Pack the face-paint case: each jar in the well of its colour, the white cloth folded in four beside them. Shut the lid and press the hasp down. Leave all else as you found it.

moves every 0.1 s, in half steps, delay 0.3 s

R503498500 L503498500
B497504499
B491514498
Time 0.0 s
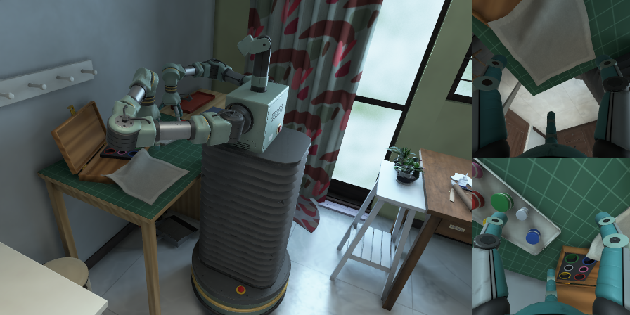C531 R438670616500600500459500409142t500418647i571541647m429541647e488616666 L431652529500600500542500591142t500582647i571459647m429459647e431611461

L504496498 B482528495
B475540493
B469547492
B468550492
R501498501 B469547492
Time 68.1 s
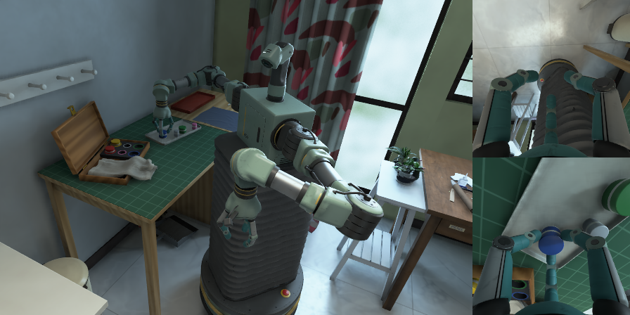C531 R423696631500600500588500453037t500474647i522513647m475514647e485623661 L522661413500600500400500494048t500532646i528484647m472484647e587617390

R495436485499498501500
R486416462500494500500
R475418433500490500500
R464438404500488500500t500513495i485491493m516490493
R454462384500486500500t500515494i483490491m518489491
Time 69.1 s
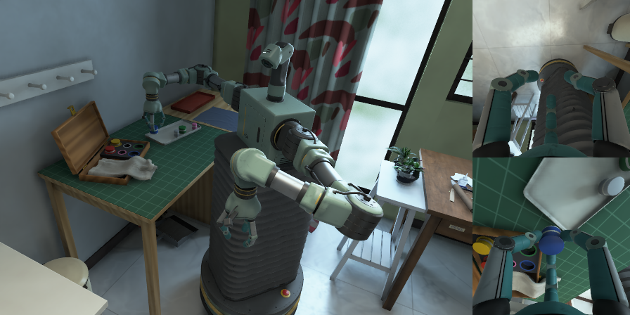C531 R414681610500600500592500461036t500475646i522513646m476514646e473621654 L522661413500600500400500494048t500532646i528484647m472484647e587617390

R449502372499482501500
R454512379499484501500
R463528401500488500500
R476540434500492500500
R489542465
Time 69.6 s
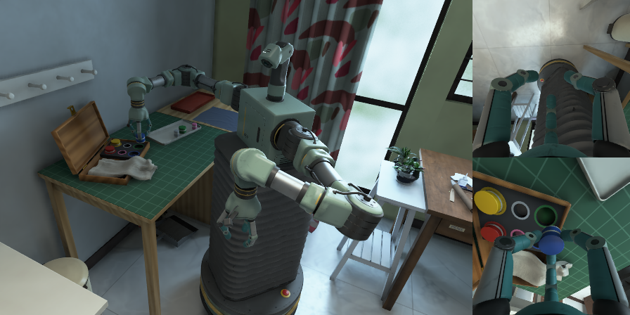C531 R404681585500600500596500473036t500475647i522513646m476514646e455618638 L522661413500600500400500494048t500532646i528484647m472484647e587617390

R495528487499498501500
R500514497
hold
hold
hold
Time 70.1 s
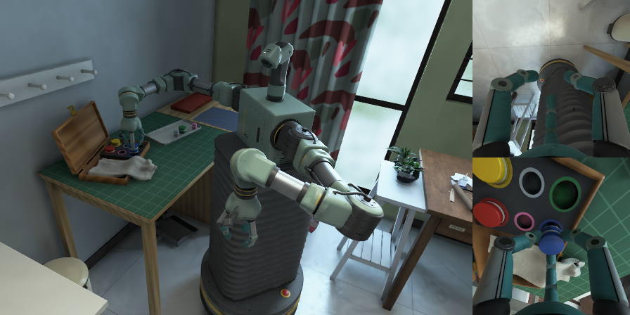C531 R399688575500600500597500477036t500475647i522513646m476514646e447621627 L522661413500600500400500494048t500532646i528484647m472484647e587617390

R500506503
R497516503
R499524504
R499526501
R501526501
R503524500
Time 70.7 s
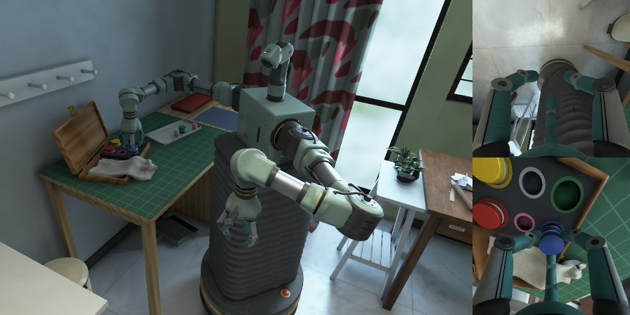C531 R399690575500600500597500477036t500475647i522513646m476514646e447622627 L522661413500600500400500494048t500532646i528484647m472484647e587617390

R501520501t500512495i486491493
hold
hold
hold
hold
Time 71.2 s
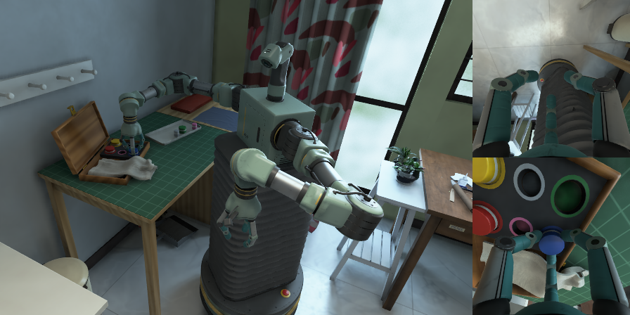C531 R399695575500600500597500477036t500475647i522513646m476514646e447624626 L522661413500600500400500494048t500532646i528484647m472484647e587617390

hold
hold
R501498501
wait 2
Rt500506498i492495497m508495497
Rt500499500i499500500m501500500
Rt500498500i501501500m499501500
Rt500497500i502501500m498501500
Rt500497500i503502500m497502500
Rt500492500i507504500m493504500
Rt500490500i508504500m491504500
Rm495502500
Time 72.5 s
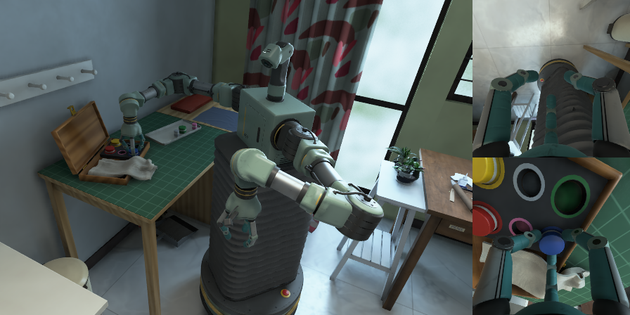C531 R399695575500600500597500477040t500473647i524514647m475515647e447625626 L522661413500600500400500494048t500532646i528484647m472484647e587617390

hold
hold
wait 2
R503486503
R503464506
R514442521500498500500
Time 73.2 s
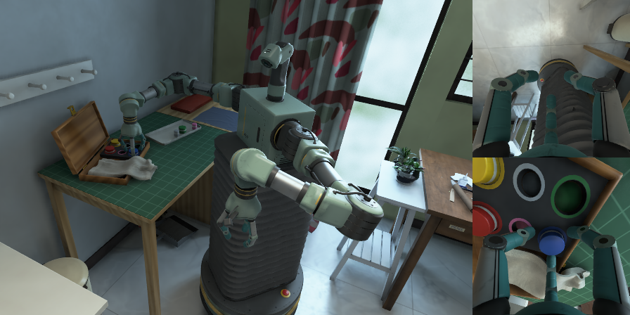C531 R399695575500600500597500477059t500462647i532519647m467519647e447625626 L522661413500600500400500494048t500532646i528484647m472484647e587617390

R530430547500496500500
R550438576501494499500
R565458601500494500500
R574478614500492500500
R577492620500492500500
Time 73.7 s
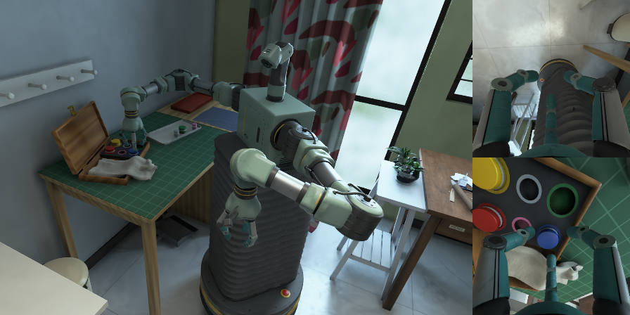C531 R401687578499600500598500478059t500462647i532519647m467519647e448622629 L522661412500600500400500494048t500532646i528484647m472484647e587617390

R579496621500492500500
R579498621501492499500
R579498621501492499500
R579498621501492499500
R579498621500492500500e617514565
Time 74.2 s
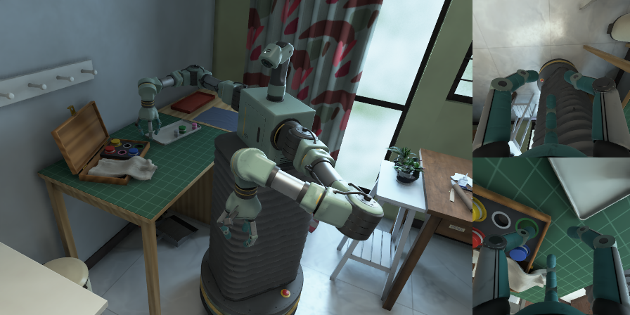C531 R415684600499600500599501483059t500462647i532519647m467519647e464620647 L522661413500600500400500494048t500532646i528484647m472484647e587617390

R580498623500492500500e620516556
R581498621500492500500e618520549
R580496620500492500500
R578500619499492499500
R576506616501492499500
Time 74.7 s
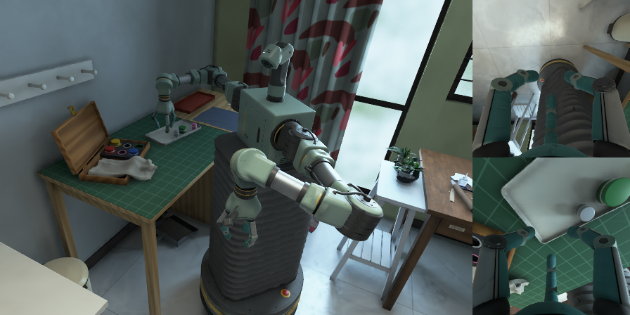C531 R430684624499600500599501489059t500462647i532519647m467519647e487622661 L522661413500600500400500494048t500532646i528484647m472484647e587617390

R563518596501492499500
R544534568e557512509
R527538539e531512504
hold
hold
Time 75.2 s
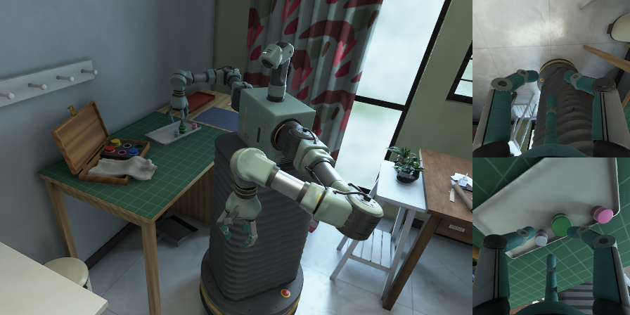C531 R444685645500600500600500494059t500462647i532519647m467519647e509624668 L522661413500600500400500494048t500532646i528484647m472484647e587617390

hold
hold
hold
hold
R503514500t500505500i496498500m504497500
R503526500i495497500m505497500
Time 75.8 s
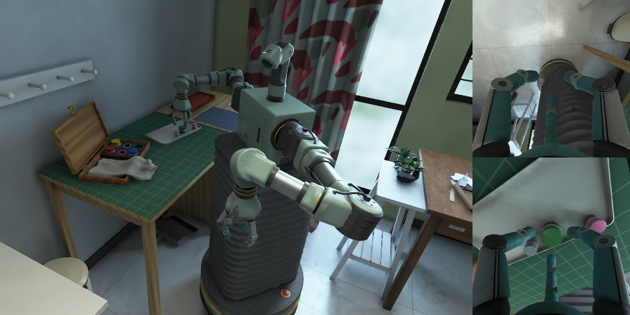C531 R446690648500600500600500495059t500462647i532519647m467519647e513626669 L522661413500600500400500494048t500532646i528484647m472484647e587617390

R503532500t500505500
R501528499t500505500i495497500m505497500
Rt500505500i495497500m505497500
Rt500505500i495497500m505497500
Rt500505500i495497500m505497500
R501494501t500505500i495497500m505497500
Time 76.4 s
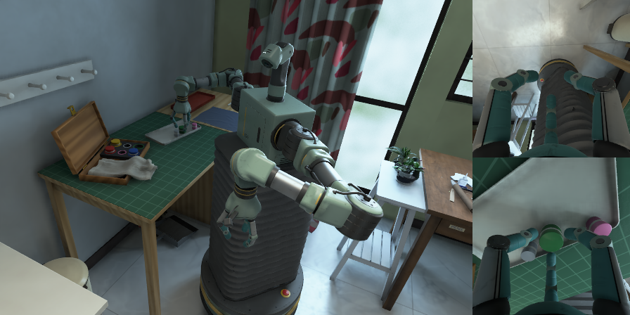C531 R446694648500600500600500495048t500468647i528516647m472516647e513626669 L522661413500600500400500494048t500532646i528484647m472484647e587617390

R501476499t500501499i498499499m502499499
R497452494500502500500t500507497i490495496m510495496
R483426477500504500500t500513494i483490491m517490491e480488498
R467414456500506500500t500517493i478488489m522488489e454488493
R445426430500510500500i479488489m521488489
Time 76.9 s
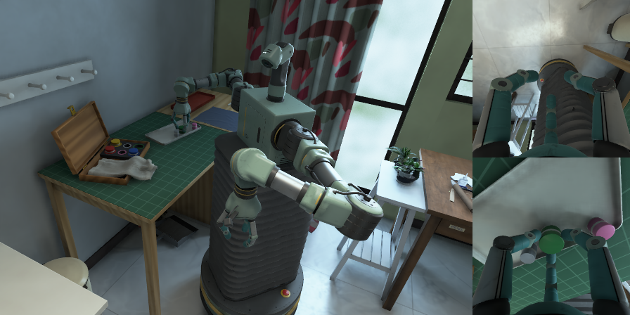C531 R446695648500600500600500495038t500473647i524513648m476513648e513626669 L522661413500600500400500494048t500532646i528484647m472484647e587617390

R428450410500512500500
R416474396500514500500
R413488390500514500500
R412494389500514500500
R413496387499514501500
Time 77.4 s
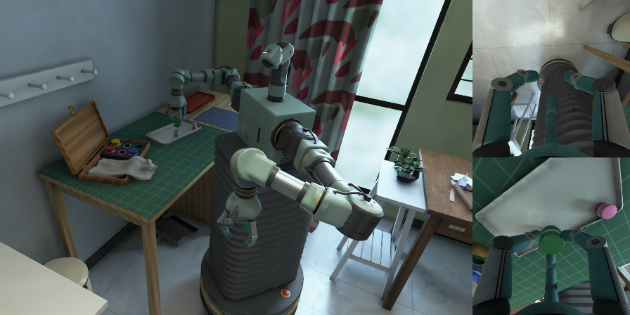C531 R439682640500600500600500490035t500474646i522513646m478513646e504624667 L522661413500600500400500494048t500532646i528484647m472484647e587617390

R413496387499516501500
R412496386499516501500
R412496386500516500500e383486417
R412498389500514500500e387486410
R418508394500514500500e399490409
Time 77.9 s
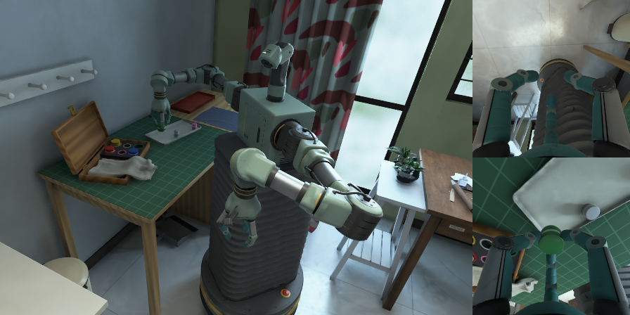C531 R422681619500600500598500481035t500474646i522513646m478513646e480621658 L522661413500600500400500494048t500532646i528484647m472484647e587617390

R425518404499512501500e413498414
R446534431
R467542456499506501500
R485536481
R495522493
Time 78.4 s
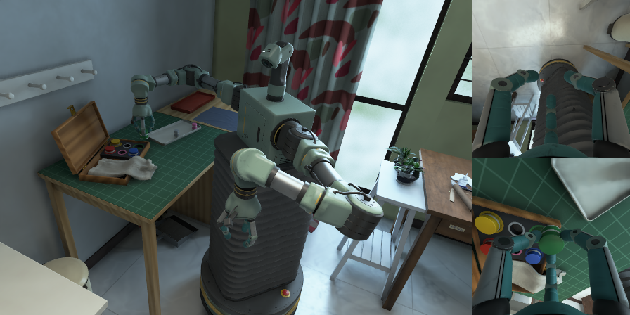C531 R405682598501600500596499471035t500474646i522512646m478513646e459619642 L522661413500600500400500494048t500532646i528484647m472484647e587617390

hold
hold
hold
hold
R504506501
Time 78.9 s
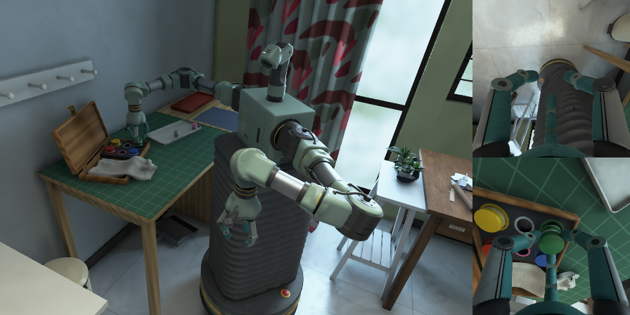C531 R400688592500600500595500469035t500474646i522512646m478513646e454621637 L522661413500600500400500494048t500532646i528484647m472484647e587617390

R507516501501500501500
R507524501
R504526501
R503526503
R501524501
hold
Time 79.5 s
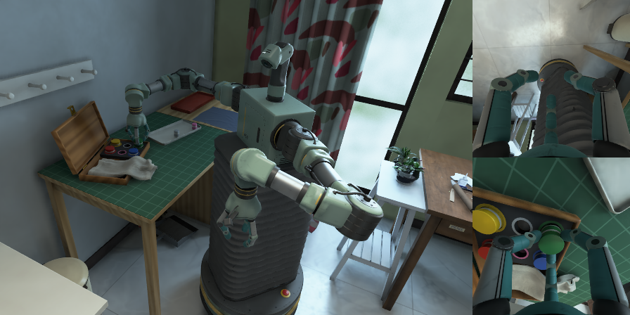C531 R401691592500600500595500469035t500474646i522512646m478513646e454622637 L522661413500600500400500494048t500532646i528484647m472484647e587617390

R503508500
hold
hold
hold
R501498501t500512496i484492493m516491493
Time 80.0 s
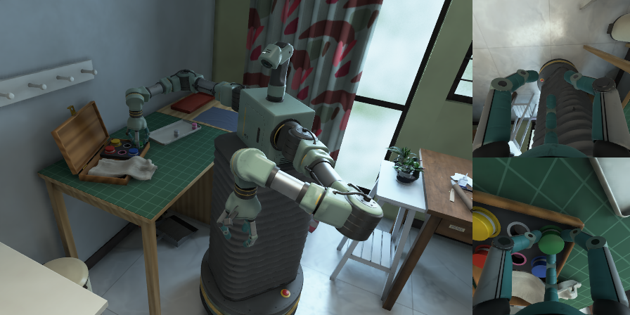C531 R401695592500600500595500469035t500474646i522512646m478513646e454624637 L522661413500600500400500494048t500532646i528484647m472484647e587617390

Rt500504499i494497498m506497498
Rt500499500i501500500m499500500
Rt500498500i502501500m498501500
Rt500497500i503502500m497502500
Rt500496500i503502500m497502500
Rt500495500i505503500m496503500
hold
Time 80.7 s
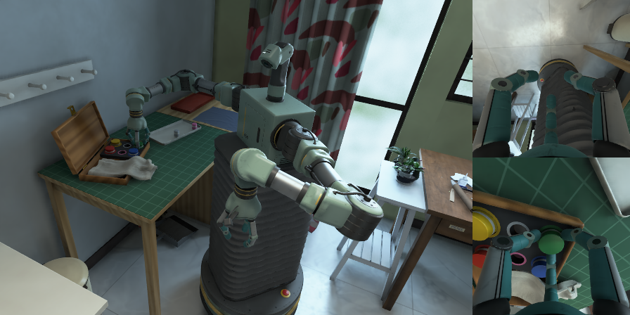C531 R401695592500600500595500469040t500472646i524514647m475514647e454624637 L522661413500600500400500494048t500532646i528484647m472484647e587617390

Ri502502500
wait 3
R503494500
R503472503
R510448509
R530432533500506500500
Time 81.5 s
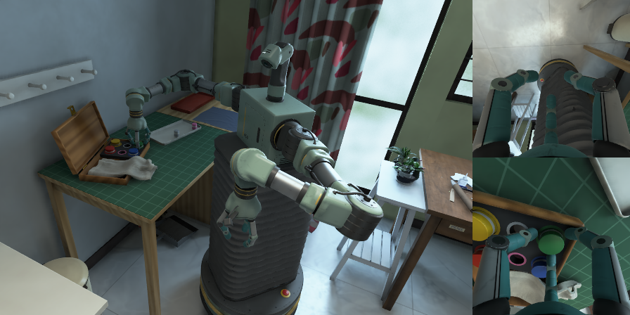C531 R401695592500600500595500469051t500467646i529517647m471517647e454624637 L522661413500600500400500494048t500532646i528484647m472484647e587617390

R553434560500512500500
R577452587500518500500
R592472604500522500500
R598488612500524500500
R599494613500524500500
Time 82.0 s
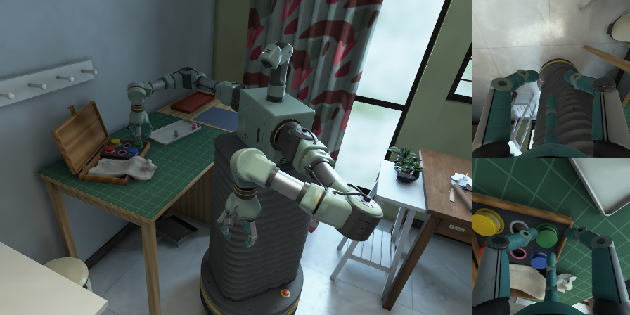C531 R404687596500600500594500467051t500467646i529517647m471517647e458621641 L522661412500600500400500494048t500532646i528484647m472484647e587617390

R599496613500524500500
R601496615500524500500
R601498615500526500500e630508557
R602498616501526499500e632514548
R602498613500524497500
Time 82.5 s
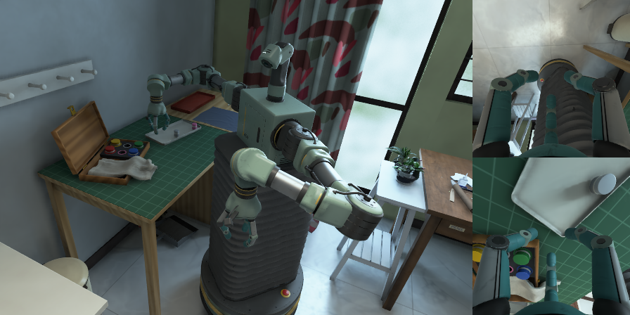C531 R422684617499600500588501453051t500467646i529517647m471517647e479622658 L522661413500600500400500494048t500532646i528484647m472484647e587617390

R602498613499524499500
R602498613499524499500
R601498615500524500500e629504516
R598500612501524499500
R592508604501522499500
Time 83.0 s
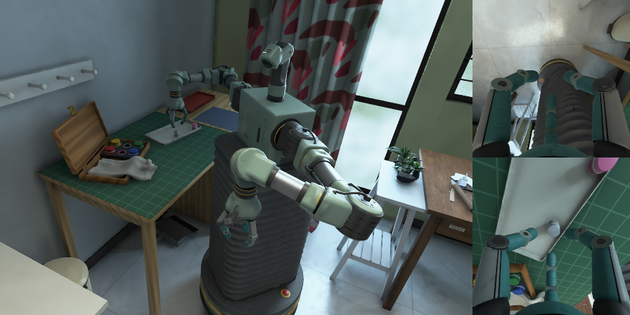C531 R441684639500600500579500439051t500467646i529517647m471517647e505624667 L522661413500600500400500494048t500532646i528484647m472484647e587617390

R571526579501518499500
R547540552
R525536526
hold
hold
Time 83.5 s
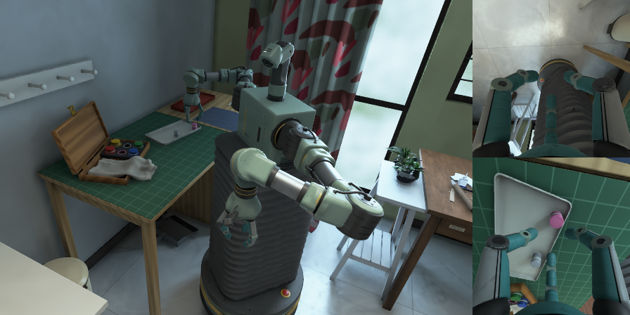C531 R459685659500600500569500427051t500467646i529517647m471517647e529624669 L522661413500600500400500495048t500532646i528484647m472484647e587617390

hold
hold
R501512501t500504500i497498500m504498500e503514500
R500526503499502501500t500505500i496497500m504497500
R500532503m504497500
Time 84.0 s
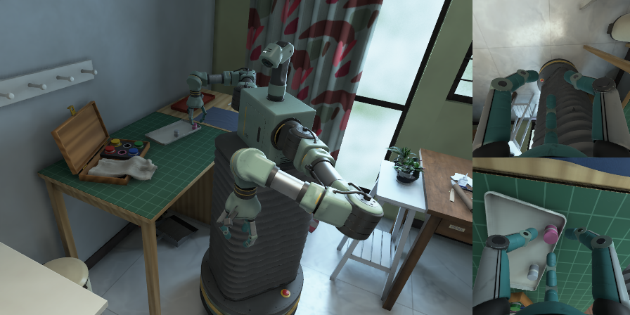C531 R462690662500600500567500426051t500467646i529517647m471517647e532625669 L522661413500600500400500494048t500532646i528484647m472484647e587617390

R500528503t500505500i496497500m504497500
R501518501t500505500i496498500m505498500
Ri496498500m505498500
Rt500505500i496498500m505498500
Rt500504500i496498500m504497500
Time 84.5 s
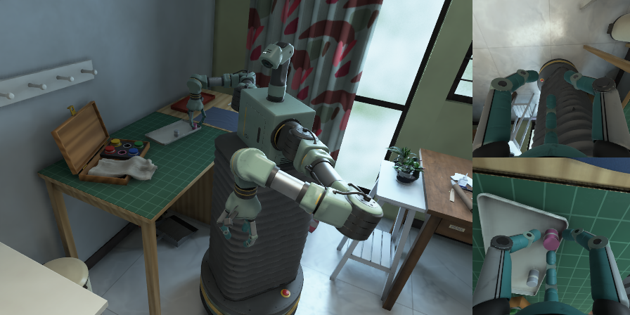C531 R462695663500600500567500425039t500473646i524514647m476513647e532628669 L522661413500600500400500494048t500532646i528484647m472484647e587617390

Rt500505500i496498500m504497500
R501492499t500505500i496498500m505497500
R500472497t500505500i496497500m505497500
R495446493t500501499i499499499m502499499
R479422473501498501500t500506497i491495496m509494495
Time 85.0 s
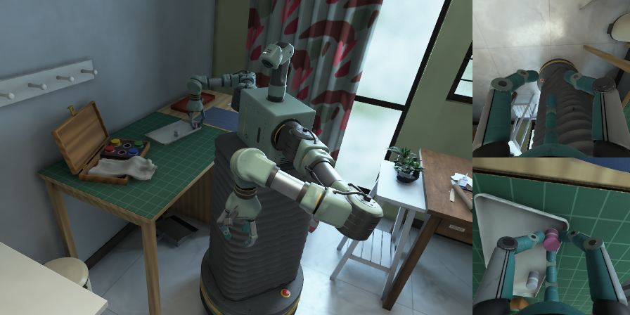C531 R462696663500600500567500425026t500479647i519511647m482510647e532628669 L522661413500600500400500494048t500532646i528484647m472484647e587617390

R458412448500494500500t500512494i484491491m516490490e451470503
R434428421500492500500t500517492i479488488m521488487e415482501
R417454402500492500500t500516492m520488488e389494496
R405478391500490500500i481489489
R402492385500490500500t500513494i483491491m516490491
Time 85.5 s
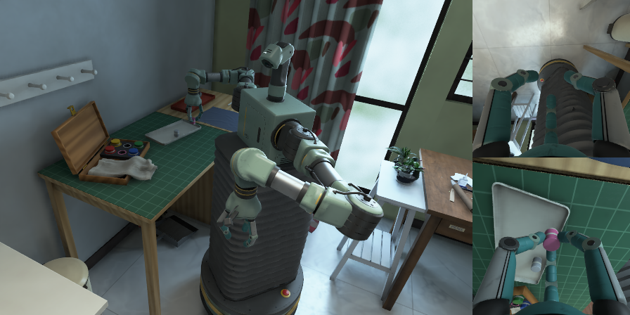C531 R458685658499600500568500426022t500481646i517510646m484509646e529624669 L522661413500600500400500494048t500532646i528484647m472484647e587617390

R402496382500490500500t500510496i486492493m513492493
R402498382500490500500
R402496382500490500500
R400496384499490501500t500511495
R402496382499490501500
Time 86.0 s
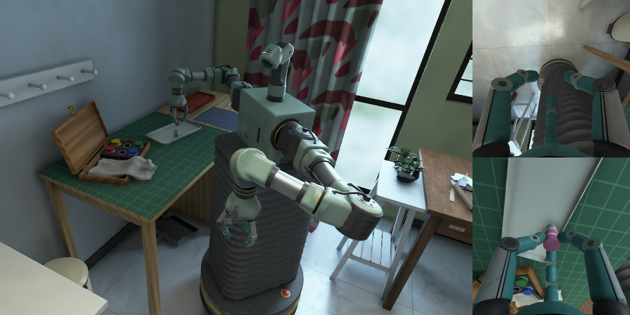C531 R439681638500600500572500431022t500481646i517510646m484509646e506623668 L522661413500600500400500494048t500532646i528484647m472484647e587617390

R402498382499490501500
R402498382500490500500
R402498382500490500500e375488409 Le496500502
R400496381499490501500
R400496384500490503500
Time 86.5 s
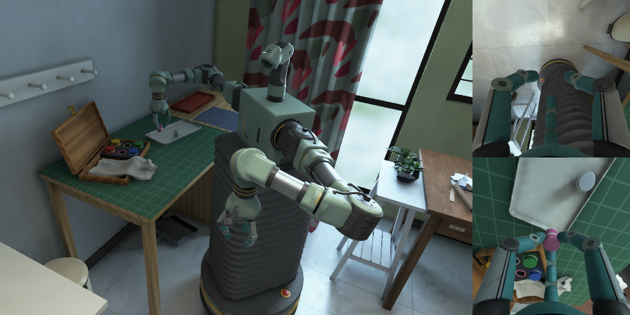C531 R420681615500600500577500436022t500481646i517510646m484509646e480621658 L522661413500600500400500494048t500532646i528484647m472484647e587617390

R400496384500490503500
R402498385501490501500
R405504388500490500500
R414514396499492501500
R436532422499494501500t500512494m514492492
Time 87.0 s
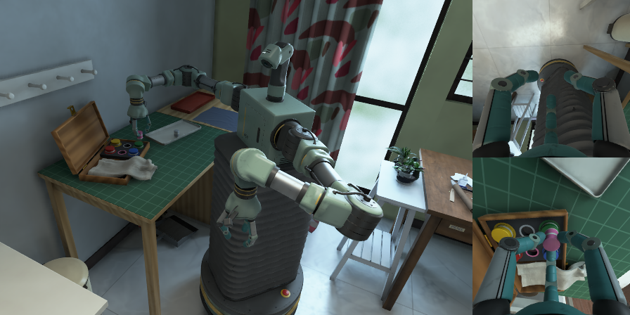C531 R400681593500600500581500441022t500481646i517510646m484509646e457619640 L522661413500600500400500494048t500532646i528484647m472484647e587617390

R461546451
R482540478t500511495m513492493
hold
hold
hold
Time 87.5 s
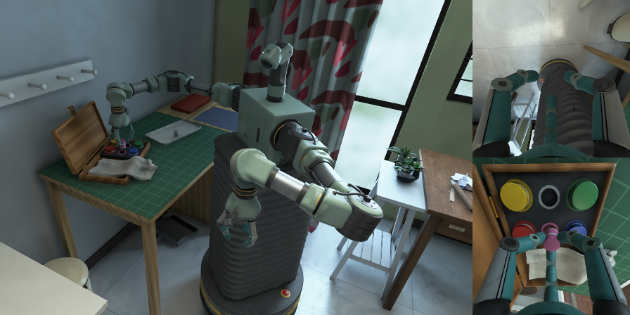C531 R386686576500600500583500445022t500481646i517510646m484509646e443621619 L522661412500600500400500494048t500532646i528484647m472484647e587617390

hold
R501506499501498501500
R501516499
R501524499
R500528500
R501528501
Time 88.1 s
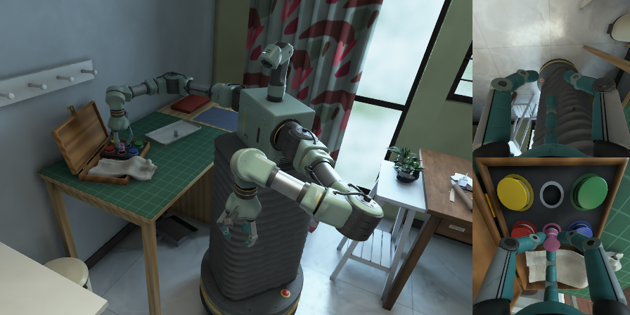C531 R385689576500600500584500445022t500481646i517510646m484509646e442623618 L522661413500600500400500494048t500532646i528484647m472484647e587617390

R501524501
R501518501
hold
hold
hold
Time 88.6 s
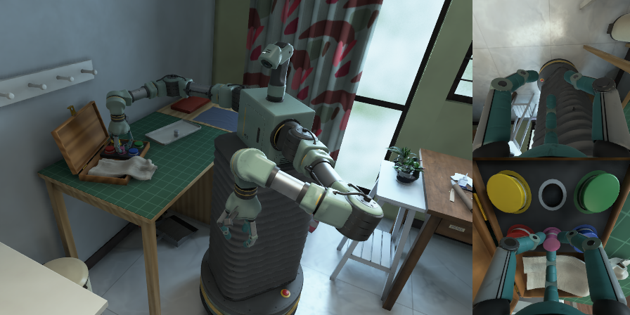C531 R385694575499600501584501446022t500481646i517510646m484509646e442625617 L522661413500600500400500494048t500532646i528484647m472484647e587617390

hold
Rt500505498i493496497m507496497
Rt500501500i499500500m501500500
Rt500498500i501501500m499501500
Rt500497500i502501500m498501500
Rt500496500i503502500m497501500
Rt500492500i507504500m492504500
Rt500492500i508504500m492505500
Ri506503500
